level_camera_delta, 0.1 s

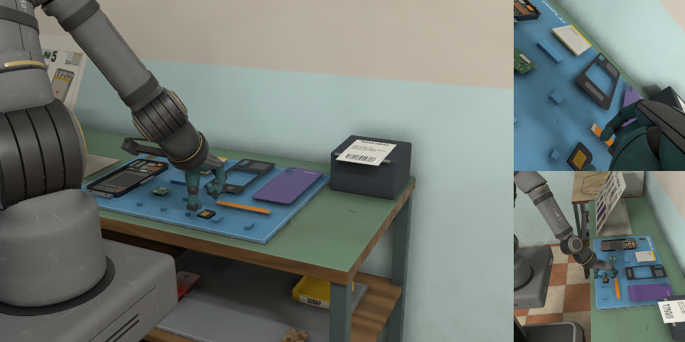R -93 432 954, 1 100 2, 55 -2 83, 19, tips 14 17 90, 14 62 91, 5 37 63. Base. Camera 1278, -1 36 93, 100 3 0

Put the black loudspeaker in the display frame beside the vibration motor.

R499515500500500500499t500501500i500498500m500499499 B500500500
